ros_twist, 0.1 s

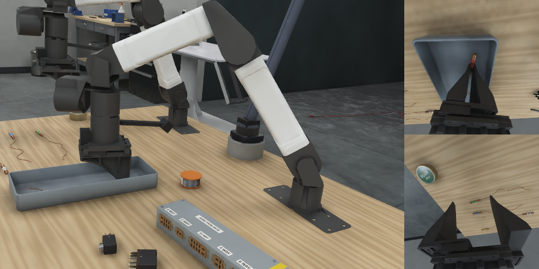R 398 -298 127, 4 -5 -100, -1 100 -5, 75. L 373 84 16, 0 1 -100, 19 98 1, 7. Camera 648 841 387, -49 -82 -31, -87 49 8

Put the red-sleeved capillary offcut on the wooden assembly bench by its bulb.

right_twist: {linear: {x: 0.000, y: 0.000, z: 0.000}, angular: {x: 0.00, y: 0.00, z: 0.00}}
right_gripper: {position: 0.075}
left_twist: {linear: {x: 0.001, y: -0.001, z: 0.038}, angular: {x: 0.00, y: 0.00, z: 0.00}}
left_gripper: {position: 0.000}
